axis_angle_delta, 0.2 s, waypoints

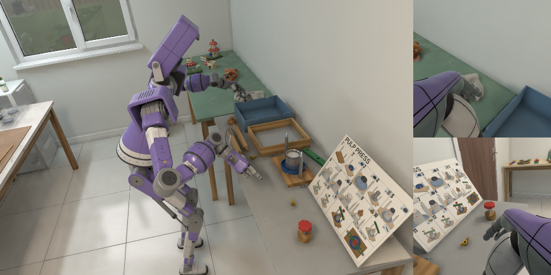R 454 -279 143, 61 22 -76, 35 -94 1, 55, tips 15 -1 124, 15 94 126, 6 43 74, -10 40 66. L 454 521 142, 60 -22 -76, -35 -94 0, 96, tips 15 12 123, 21 -106 124, 4 -106 125, -13 -107 122. Base. Camera 374 -1315 998, -9 84 -54, 99 2 -12

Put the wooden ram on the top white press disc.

right position: 0.1 -0.2 -0.1; rotation: 0.63 0.77 0.01 0.1; gripper: 5.5; middle: 0.0 0.0 0.0; ring: 0.0 0.0 -0.1
left position: 0.2 -0.2 0.0; rotation: 0.97 0.20 0.11 0.5; index: 0.0 0.0 0.0; middle: 0.0 0.0 0.0
base: 3.6 -4.6 3.6
